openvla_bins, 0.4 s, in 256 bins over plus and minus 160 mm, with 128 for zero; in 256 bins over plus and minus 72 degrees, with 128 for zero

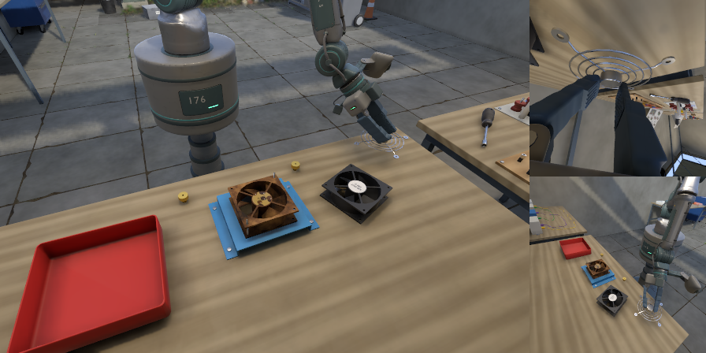R 336 -125 743, 68 70 24, 51 -68 53, 29. Camera 503, 1 -73 -68

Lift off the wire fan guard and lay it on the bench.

129 151 151 128 128 128 59
